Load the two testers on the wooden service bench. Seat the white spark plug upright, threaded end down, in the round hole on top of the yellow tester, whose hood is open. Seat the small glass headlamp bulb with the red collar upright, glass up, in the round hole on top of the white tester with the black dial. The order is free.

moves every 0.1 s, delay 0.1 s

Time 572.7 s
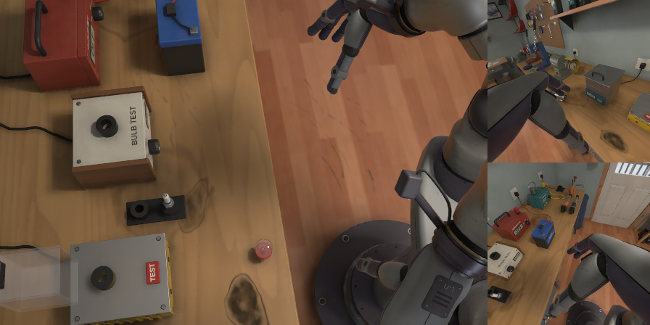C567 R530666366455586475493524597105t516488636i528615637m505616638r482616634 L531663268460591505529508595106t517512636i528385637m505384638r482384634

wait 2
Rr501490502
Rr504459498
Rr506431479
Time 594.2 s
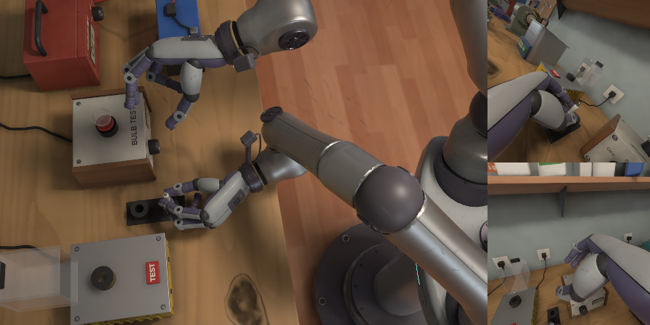C567 R462673347455572447413478544052t516517637i526586638m505585638r489531588 L460731329405526517520509598007t517461637i523438639m505438638r489471585

Lr500501495
Lr500501495
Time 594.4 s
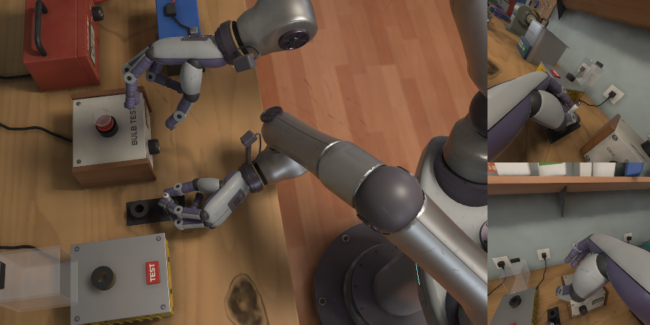C567 R462673347455572447413478544052t516517637i526586638m506585638r489531588 L460731329405526517520509598007t517461637i523438639m506438638r489471582

L499496500r500501495
L499488500r500501495
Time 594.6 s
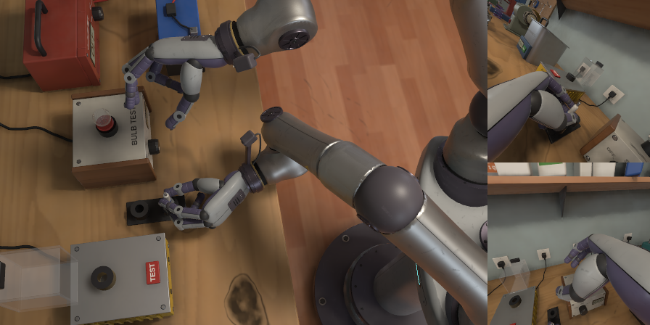C567 R462673347455572447413478544052t516517637i526586638m505585638r489531588 L460731329405526517520509598007t517461637i523438638m505438637r489472579

L500478499r500501495
L499469499r500500495
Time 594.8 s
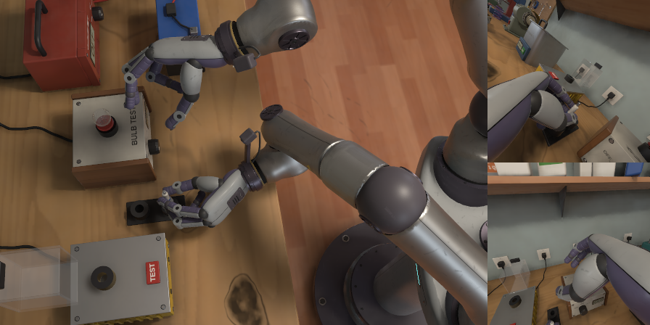C567 R462673347455572447413478544052t516517637i526586638m505585638r489531588 L460727329405526517520509598007t517461637i523438638m506438637r489473575

L497461496500501500500
L494455492500503500500
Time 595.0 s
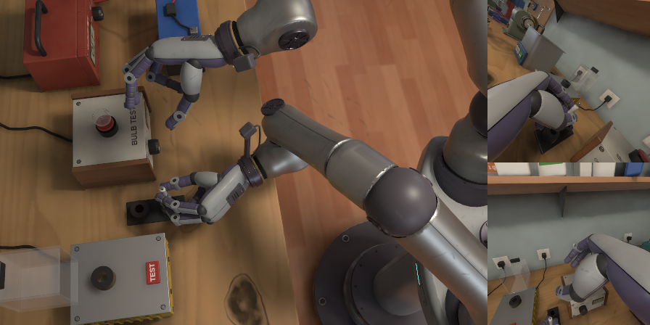C567 R462673347455572447413478544052t516517637i526586638m505585638r489531588 L460720329405526517520509598007t517461637i523438638m505438637r489473572

L489454484501505500500
L483459474501506500500
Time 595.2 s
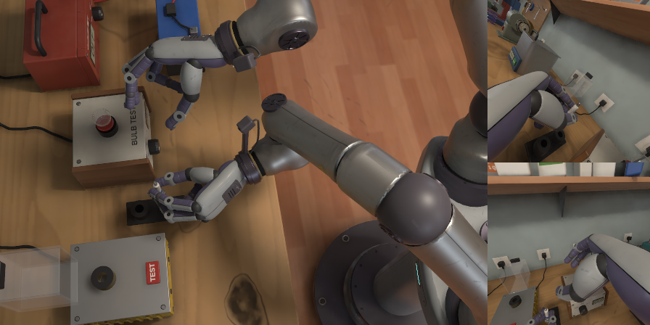C567 R462673347455572447413478544052t516517637i526586638m506585638r489531588 L458710326405526520523509597007t517462637i523438638m506438637r489472571

L478471465500507500500
L474484458500507500500
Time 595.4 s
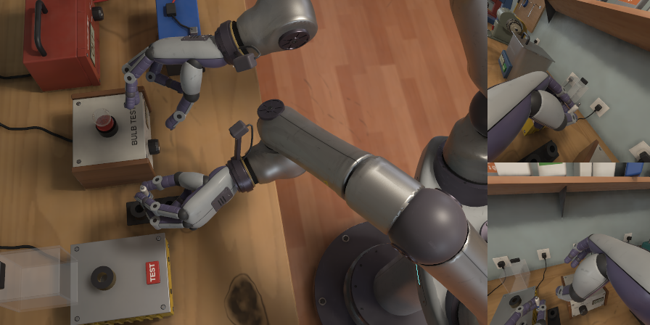C567 R462673347455572447413478544052t516517637i526586638m505585638r489531588 L454701320406526524527508596007t517461637i523438638m505438637r489472571

L471493454500507500500
L471498454500507500500
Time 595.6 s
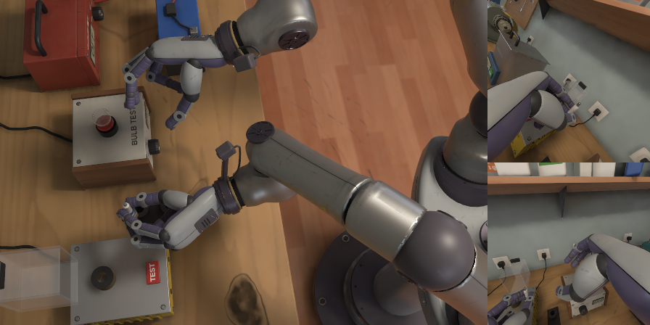C567 R462673347455572447413477544052t516517637i526586638m506585638r489531588 L448699311408526529532508594007t517461637i523438638m506438637r489472571

L473501458500505500500
L477503464500503500500
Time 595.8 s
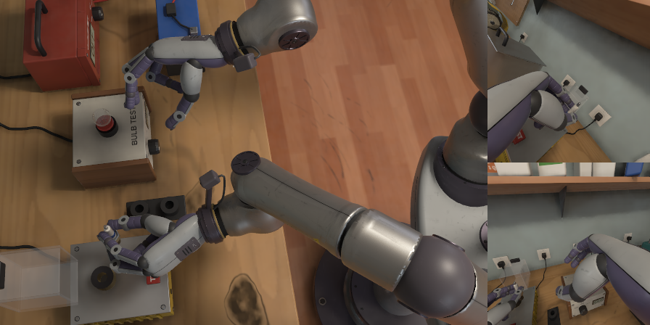C567 R462673347455572447413477544052t516517637i526586638m506585638r489531588 L442699301410526533537509593007t517461637i523438638m505438637r489472571

L482506472500502501500
L489510483
